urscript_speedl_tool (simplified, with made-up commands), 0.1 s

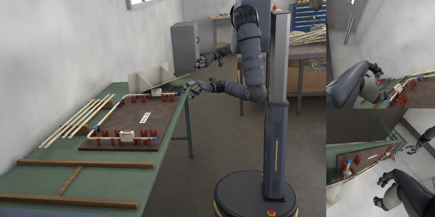R 175 503 2039, -97 0 23, -22 35 -91, 34, tips 15 22 124, 24 71 126, 6 72 125, -10 40 66, -22 40 59. L 73 538 1510, -85 50 -15, 44 84 32, 46, tips 15 -16 124, 24 -78 125, 6 -78 126, -10 -40 66, -22 -39 60. Base. Camera 1562, -4 37 93, 99 11 0

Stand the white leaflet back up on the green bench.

right: speedl(in_tool([0.002, -0.005, -0.005, 0.00, 0.00, 0.00]), a=5)
right: rq_move(163)
right: set_thumb([0.000, 0.000, 0.000])
right: set_index([0.000, 0.000, 0.000])
right: set_middle([0.000, 0.000, 0.000])
right: set_ring([0.000, 0.000, 0.000])
right: set_little([0.000, 0.000, 0.000])
left: speedl(in_tool([0.000, 0.000, 0.000, 0.00, 0.00, 0.00]), a=5)
left: rq_move(133)
left: set_thumb([0.000, 0.000, 0.000])
left: set_index([0.000, 0.000, 0.000])
left: set_middle([0.000, 0.000, 0.000])
left: set_ring([0.000, 0.000, 0.000])
left: set_little([0.000, 0.000, 0.000])
set_base([0.232, -0.002, -0.15])
